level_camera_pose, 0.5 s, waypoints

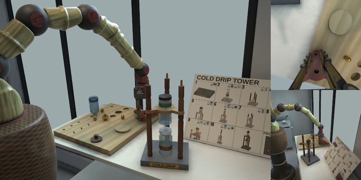R 22 540 1236, 0 100 0, -98 0 20, 27. Base. Camera 1403, -1 29 96, 100 4 0
R506635559500600500402500520027 B500500500

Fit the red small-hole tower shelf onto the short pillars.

R507592544500600500409500542015
